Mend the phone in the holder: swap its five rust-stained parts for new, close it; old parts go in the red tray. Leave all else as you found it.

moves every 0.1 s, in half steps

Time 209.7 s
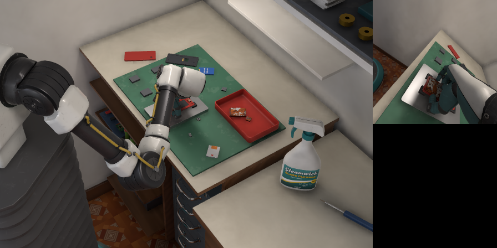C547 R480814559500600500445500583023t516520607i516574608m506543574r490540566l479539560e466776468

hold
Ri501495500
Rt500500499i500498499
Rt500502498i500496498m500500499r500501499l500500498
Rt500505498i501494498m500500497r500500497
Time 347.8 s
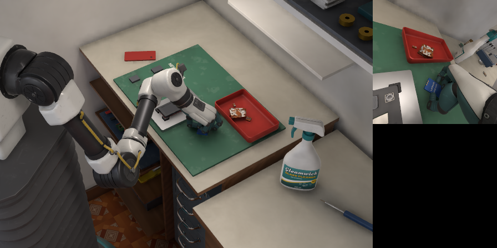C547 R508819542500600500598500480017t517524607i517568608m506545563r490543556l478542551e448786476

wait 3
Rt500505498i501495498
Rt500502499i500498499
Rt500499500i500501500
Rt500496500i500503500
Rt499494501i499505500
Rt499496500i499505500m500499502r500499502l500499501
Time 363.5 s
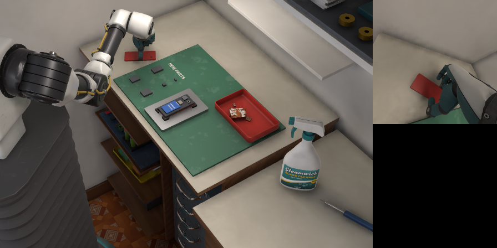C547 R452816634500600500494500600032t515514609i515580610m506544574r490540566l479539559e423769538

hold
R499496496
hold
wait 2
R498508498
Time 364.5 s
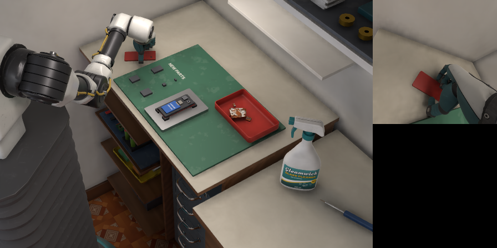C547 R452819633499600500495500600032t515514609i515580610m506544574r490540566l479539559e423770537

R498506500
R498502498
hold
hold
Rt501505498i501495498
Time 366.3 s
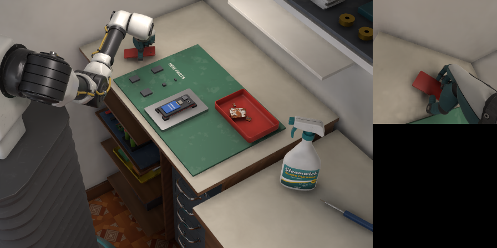C547 R452817633500600500495500600026t516518607i516576608m506544568r490541560l478540555e423770537

R498494498t501508498i501491497m500500497r500501498l500501498
R498496498
Rt500510497i501490497m500501498r499501498l500501498
R499496496
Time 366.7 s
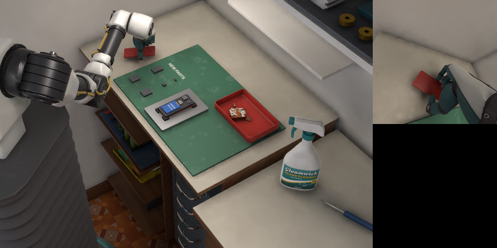C547 R452816633500600500495500600026t517518607i516576608m506544565r490542558l478541553e423770537

R505490481500496500500m500501498r500501498
R515482462500492500500
R529478435500486502500
R540478414500480502500
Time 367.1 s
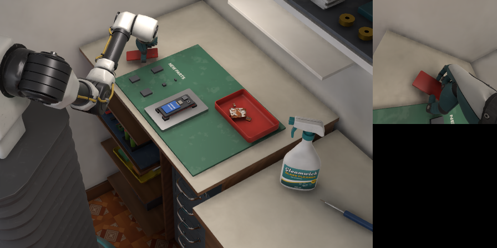C547 R455814627499600500490500600026t517519607i516576608m506545563r490543557l478542552e425773532

R547478401499478504500
R546478397499476504500
R546480397499476504500
R548482396499476504500
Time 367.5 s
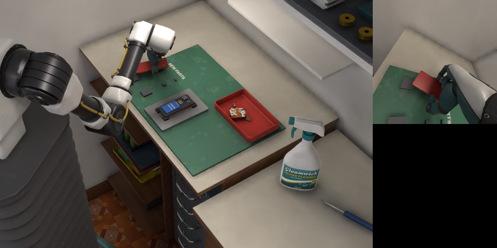C547 R464811608497600500475500597026t517519607i516576608m506545563r490543557l478542552e436780518

R548484396499476504500
R550486394497476505500
R548488394497476505500
R548488396497476505500
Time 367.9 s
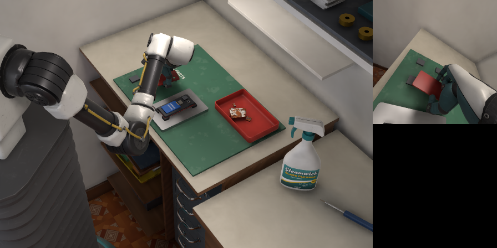C547 R474809588495600498461500592026t517519607i516576608m506545563r490543557l478542552e453780500

R546490399499478504500
R545490403499478504500
R537492418499482504500
R529494435499486504500
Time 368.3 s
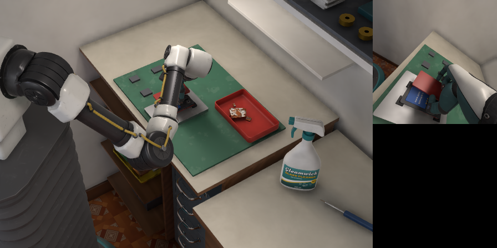C547 R483807569493600496447500585026t517519607i516576608m506545563r490543557l478542552e470772481

R520502455498490502500
R514510470
R508514483498496500500
R503514490
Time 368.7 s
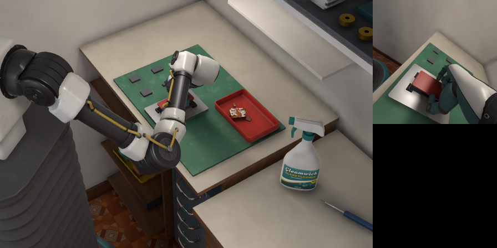C547 R486809563493600495443500582026t517519607i516576608m506545563r490543557l478542552e475766474

R499508496500498500500
hold
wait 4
R496498503
hold
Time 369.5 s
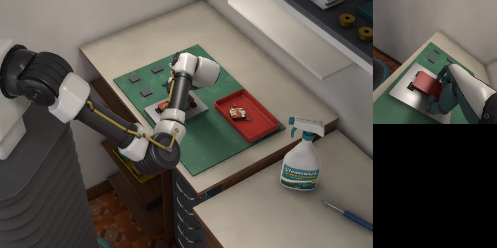C547 R486810563493600495443500582026t517519607i516576608m506545563r490543557l478542552e475767474

hold
hold
R500498500502500502500
R500502498504500501500
R500504498504500501500
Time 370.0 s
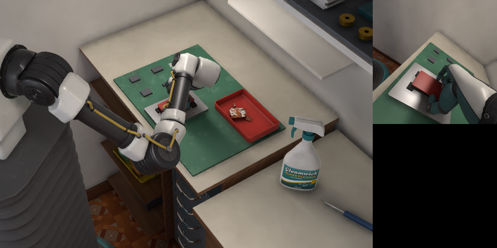C547 R486811563492600496443498582026t517519607i516576608m506545563r490543557l478542552e475767474

R498506498
Rt499510497i502489496l500500499
hold
hold
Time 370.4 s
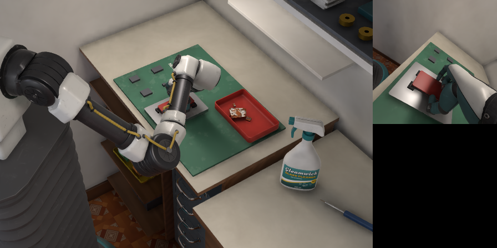C547 R486812563492600497443497582026t516519607i516576608m506545563r490543556l478542551e475767473

Rt500505499i501494498
Rt501500500i499500500l500500501
Rt500498501i499502500
Rt500496502i499504502
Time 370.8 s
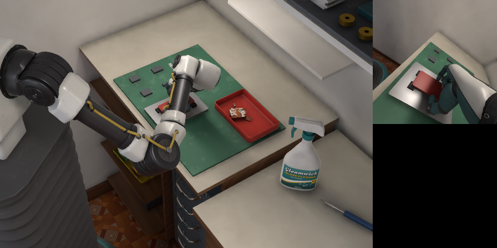C547 R486812563492600497443498582027t516518607i516576608m506545563r490543556l478542551e475767473

hold
Rm500500501r500499501
Rm500499505r500498503l501499504
Rt499499500m500498507r500499503l500499504
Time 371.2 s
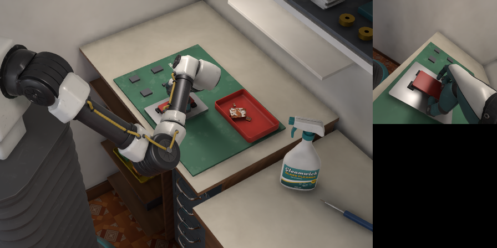C547 R486812563492600497443498582032t516514609i515580610m506544566r490542558l478541554e475767473

Rm500499508r500498506l501498505
Rm500500506l500500503
Rr500500503l500500502
R498494500m500500502r500500502l500500502
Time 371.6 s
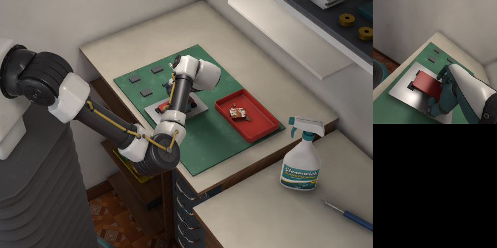C547 R486812563492600497443497582032t515514609i515580610m506544573r490541563l478540557e475767473

R496490501501500494500r500500502
R494486501504500485500
R492488499506500483500r500500502
Rl501499501
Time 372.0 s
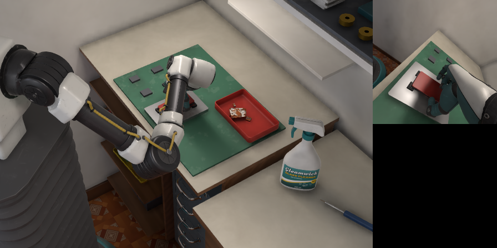C547 R486810563499600500443500582032t515514609i515580610m506543574r490540566l478540559e475766471

hold
hold
hold
hold
Rt501505498i501495498
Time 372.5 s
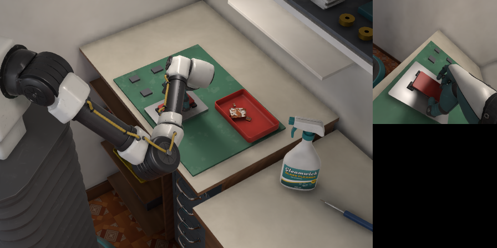C547 R486810563500600500443500582032t515514609i515580610m506543574r490540566l479539560e475766470

hold
hold
Rt501503499i501495499
Rt501504499
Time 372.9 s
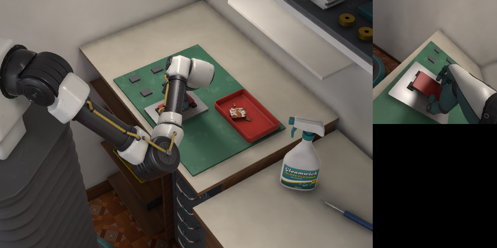C547 R486810563500600500443500582023t517519607i517573608m506543574r490540566l479539560e475766470

hold
Rt500503500
Rt499499500i500498500r500500499
Rt500502500i501495499m500500498r500500498l500501498
Rt500500499i500499500m500501500r499500500l500501500
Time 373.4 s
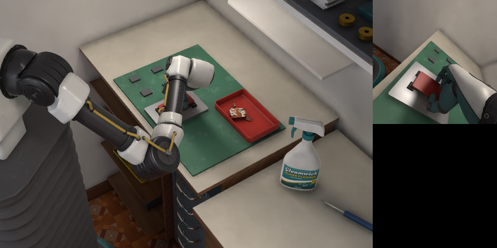C547 R486810563500600500443500582019t516522606i517569607m506543574r490540566l479539559e475766470

Rt500505499i500496499m500500499r500500499l500500499
R498500500t500501500i499503501m500500501r500500501l500500501
R498504500t500500501
R498508500m500500501l500500501
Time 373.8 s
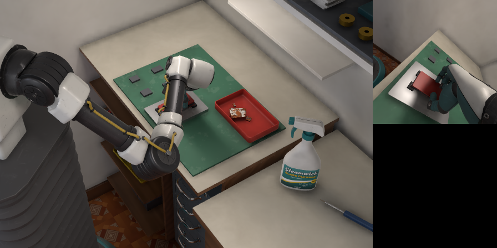C547 R486810563500600500443500582016t516525606i517569607m506544573r490540566l479539559e474767470

R498508500i500501500
R498508500
R498512500
R498516500
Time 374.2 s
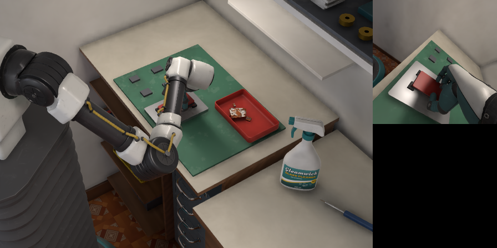C547 R486812563500600500443500582018t517524606i517570607m506544574r490540566l479539560e474767471

R498516500
R498516500i500501502
Rt501499501
hold
Ri499501503
hold
R498512498t500496502i498505503
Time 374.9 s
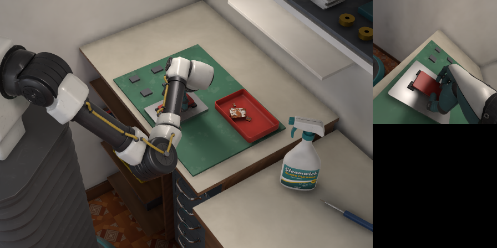C547 R486812563500600501443500582018t517523606i517570606m506544574r490540566l479539560e473768471

R498504498t500495502i499506503
R500496498i498507503
R498486500t500495502i498508503
R498480500
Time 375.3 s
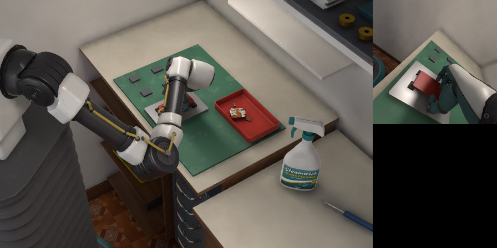C547 R486811563500600500443500582025t517519607i516575609m506544574r490540566l479539560e474767470

R496474501t500500499
R496476501t500502499i501497499
Ri501496498
hold
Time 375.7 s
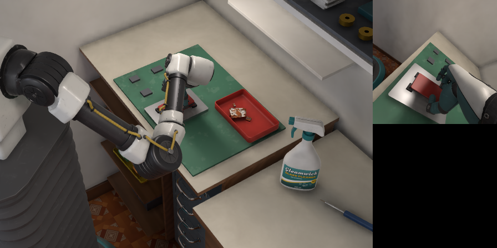C547 R486807563500600500443500582025t517519607i516576609m506544574r490540566l479539560e476765470

R500496500
hold
R500494500t499496501i499505500
R501476496
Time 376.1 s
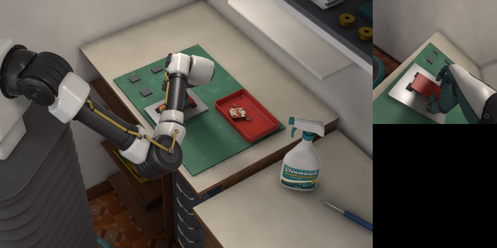C547 R486807563500600500443500582025t516519607i516575608m506544574r490540566l479539560e476764469

R505456491t499496500
R506442487i500501500
R508440485
R508438485
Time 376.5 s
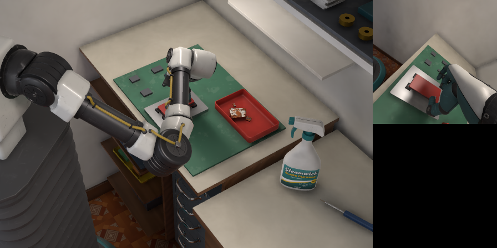C547 R488798561500600500443500582030t516515607i516579608m506544574r490540566l479539560e483754465

R506442487
R503460492
hold
R498496500
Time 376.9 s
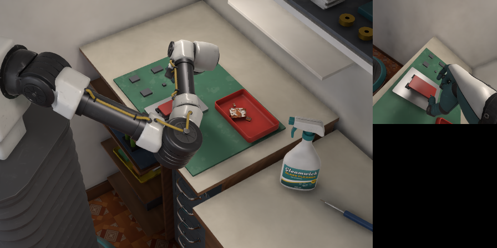C547 R489791558500600500443500582030t516515607i516579608m506544574r490540566l479539560e489743462

hold
hold
hold
hold
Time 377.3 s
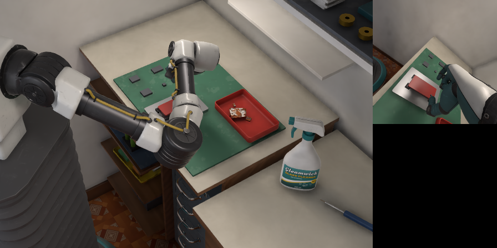C547 R489791559500600500443500582030t516515607i516579608m506544574r490540566l479539560e489743462

hold
hold
hold
hold
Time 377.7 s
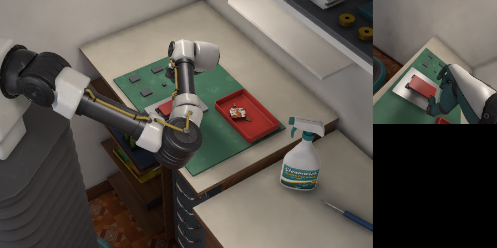C547 R489791559500600500443500582030t516515607i516579608m506544574r490540566l479539560e489743462

hold
hold
hold
hold
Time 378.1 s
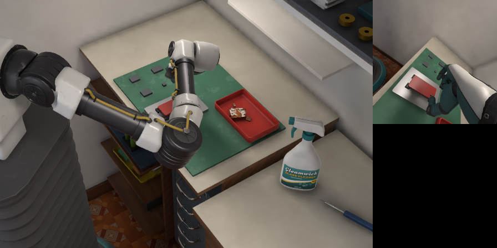C547 R489791559500600500443500582030t516515607i516579608m506544574r490540566l479539560e489743462

done
